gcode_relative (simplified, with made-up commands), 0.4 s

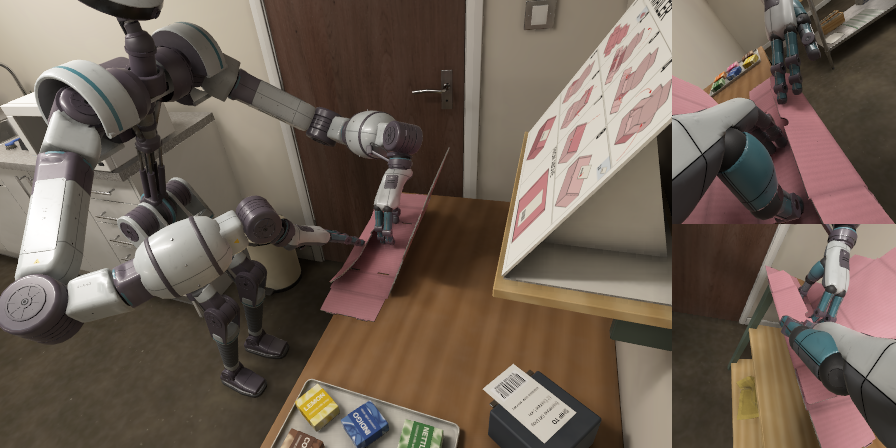R 584 -159 868, -2 -3 -100, 56 83 -4, 37, tips 72 128 92, 37 177 120, 8 193 121. L 715 54 863, 1 0 -100, -3 100 0, 74, tips 21 -10 153, 29 -105 154, 6 -105 154. Base. Camera 1068 -832 1576, -42 70 -58, 90 40 -16

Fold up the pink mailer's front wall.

T1 G91 G1 X0.2 Y-0.4 Z-0.1 A-0.1 B0.2 C0.0 S34.9
T1 M100 (middle) -2.1 -3.3 3.5
T2 G91 G1 X0.0 Y0.0 Z0.0 A0.0 B0.0 C0.0 S75.1
T2 M100 (thumb) 0.0 1.0 -0.1
